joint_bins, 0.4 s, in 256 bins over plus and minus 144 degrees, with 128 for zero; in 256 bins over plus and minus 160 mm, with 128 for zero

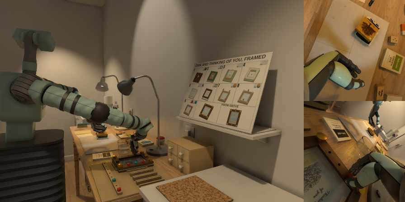R joints 67 35 -71 48 140 -76 -67, 552 -140 48, 0 0 -100, -17 99 0, 15, tips 12 23 105, 18 51 105, 4 50 105. L joints 62 67 -87 129 54 -88 -86, 447 241 112, 90 -15 -42, 33 -41 85, 13, tips 10 -16 105, 17 -43 105, 3 -42 105. Torso joints 269. Base. Camera 198 -1168 445, 41 91 -9, 91 -41 -1

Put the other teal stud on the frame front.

128 133 128 135 127 129 131 139 128 120 128 128 139 128 128 139 128 128 128 128 128 128 128 128 42 128 128 128 128 128 128 128 128 128 128 128 128 128
